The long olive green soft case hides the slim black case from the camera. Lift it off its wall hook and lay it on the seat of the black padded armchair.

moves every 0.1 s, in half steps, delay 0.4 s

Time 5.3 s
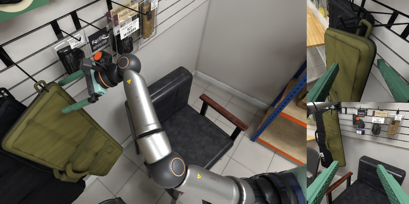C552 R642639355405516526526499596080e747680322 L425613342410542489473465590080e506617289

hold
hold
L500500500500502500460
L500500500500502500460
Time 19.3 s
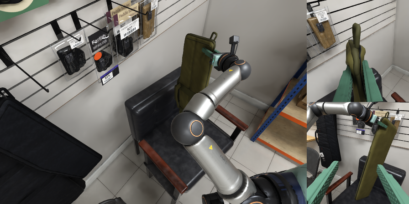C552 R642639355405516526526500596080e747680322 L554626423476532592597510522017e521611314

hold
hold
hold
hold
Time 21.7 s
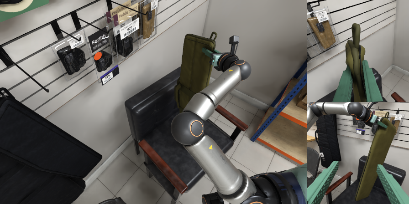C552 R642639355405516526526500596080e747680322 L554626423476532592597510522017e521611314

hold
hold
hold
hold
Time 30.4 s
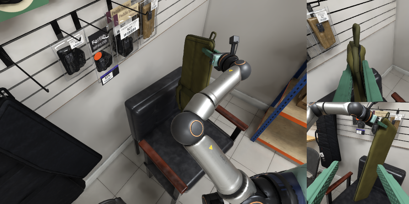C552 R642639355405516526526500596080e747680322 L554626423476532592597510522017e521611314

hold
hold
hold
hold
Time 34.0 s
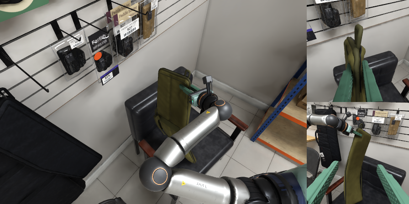C552 R642639355405516526526500596080e747680322 L526649388462540583590497543017e499630291

L439558448496484471500e514612454
L448562446492482468500e520588461
L456566446489480467500e522570466
L462566445488478469500e523562470
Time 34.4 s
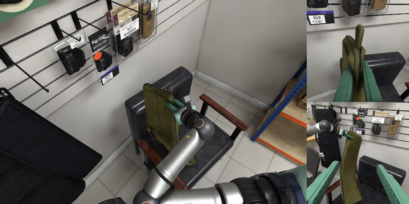C552 R642639355405516526526499596080e747680322 L510659375459542581584482552016e493658277

L464568447490476471500e525554470
L461574451492472472500e527550469
L459578453493470476500e529544467
L457586454496468481500
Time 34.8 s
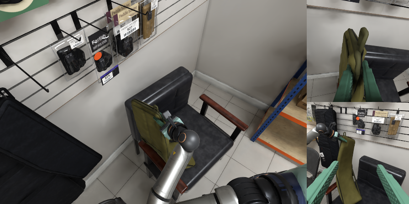C552 R642639355405516526526499596080e747680322 L499672363458554573570469564016e497679268

L457592454500468482500
L457584452507472487500
L458572448511476494500
L465562454513478499500
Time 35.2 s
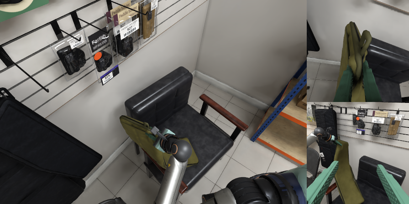C552 R642639355405516526526499596080e747680322 L489685352450561562550462578016e504691261

L475554464508482500500
L488530481504488501500
hold
L500500500
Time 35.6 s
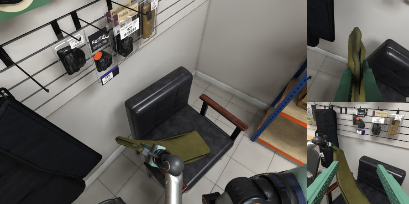C552 R642639355405516526526499596080e747680322 L480704340444562555530454583016e518703250

hold
hold
hold
hold
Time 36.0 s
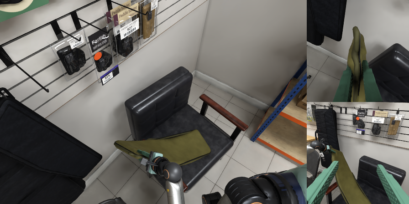C552 R642639355405516526526499596080e747680322 L477709337440560553525451584016e527708244

hold
hold
hold
hold
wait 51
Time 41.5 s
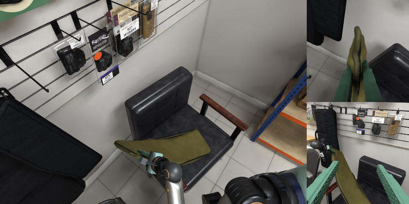C552 R642639355405516526526499596080e747680322 L477710337440560553525452584017e526708244

hold
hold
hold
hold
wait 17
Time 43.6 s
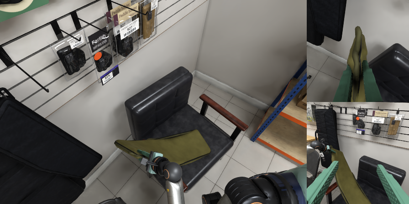C552 R642639355405516526526499596080e747680322 L477709337440560553525452584017e526708244

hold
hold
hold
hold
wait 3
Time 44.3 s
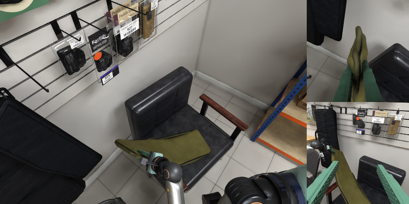C552 R642639355405516526526499596080e747680322 L477710337440560552525452584017e526708244

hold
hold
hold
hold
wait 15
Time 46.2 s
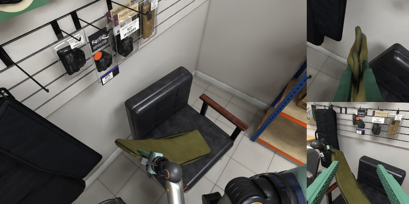C552 R642639355405516526526499596080e747680322 L477709337440560552525452584017e526708244

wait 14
Le486478487
Le473456474
Le469446471
L502500500e470444475
L502500500500500500500e474442478
Le475442482
Le476442487
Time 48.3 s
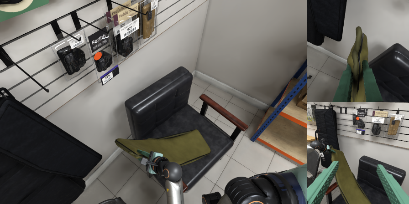C552 R642639355405516526526499596080e747680322 L477709337440560552525452584017e524703241

Le481454492
hold
hold
hold
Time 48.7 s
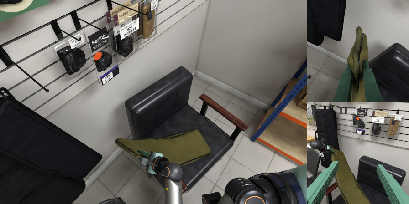C552 R642639355405516526526499596080e747680322 L477710337440560553525452584017e518690236

hold
hold
L502500500
hold
hold
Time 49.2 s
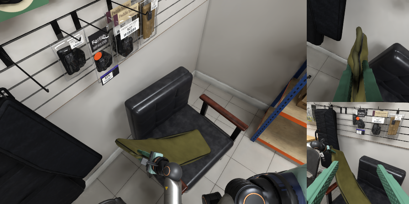C552 R642639355405516526526499596080e747680322 L477709337440560553525452584017e516685235

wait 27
L502512498498490500500e494514517
L503528496496480501500e491532531
L502540498497472504500e494546540
L504550499503468507500e502552541
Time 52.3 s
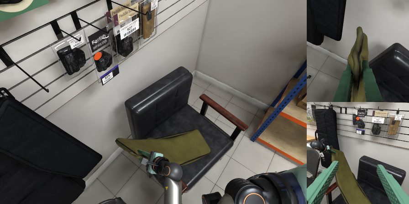C552 R642639355405516526526499596080e747680322 L477710337440560553525452584017e516685235

L509562504512474509500e517552526
L518574510519482508500e530552510
L528584522524492503500e540550504
L531576527525498499500e547548502
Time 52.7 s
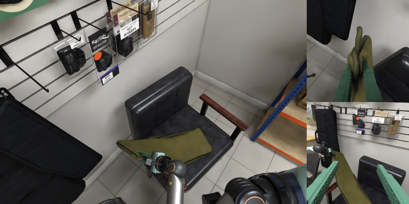C552 R642639355405516526526499596080e747680322 L478717336431560542513453587017e515691240

L539570531524502495500e546542504
L537562530520502492500e539538508
L529544527514502493500e529528510
L523528519509502494500e520522510
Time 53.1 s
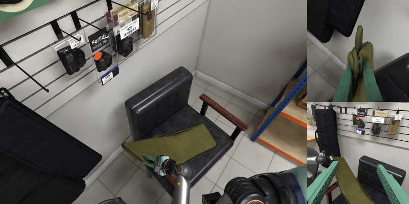C552 R642639355405516526526500596080e747680322 L482733339425550543506441581017e521702243

L512514511e511512506
L504504503
hold
hold
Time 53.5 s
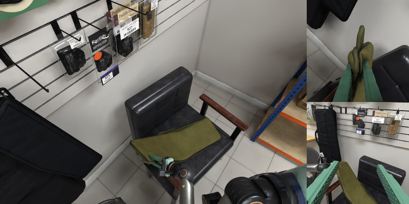C552 R642639355405516526526499596080e747680322 L490745345429548551505431572017e529709244

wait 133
L516512513504494499500
L533524527509492498500
L546534542513494497500
L554540552517496495500
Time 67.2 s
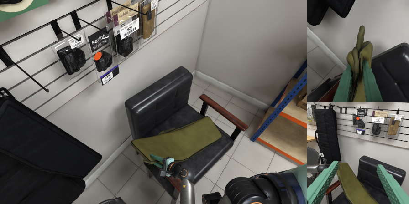C552 R642639355405516526526499596080e747680322 L491747346430548552505430571017e530710244

L562548556522500492500
L562552554523506488500
L559560551520512482500
L559568549517518477500
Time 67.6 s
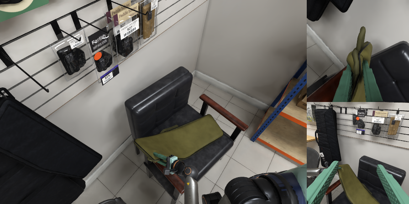C552 R642639355405516526526499596080e747680322 L497751351429547553502426568017e536717249

L558574545510520471500
L558582543503520466500
L556590543493518466500
L555602538485516466500
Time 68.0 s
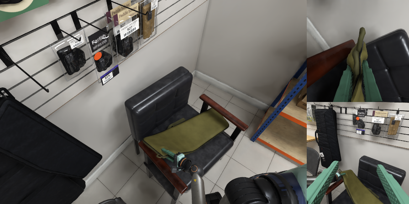C552 R642639355405516526526499596080e747680322 L509763362435544562498417556016e545724256

L547604528477510473500
L543604521472506478500
L541592517474504480500
L539586508475502482500
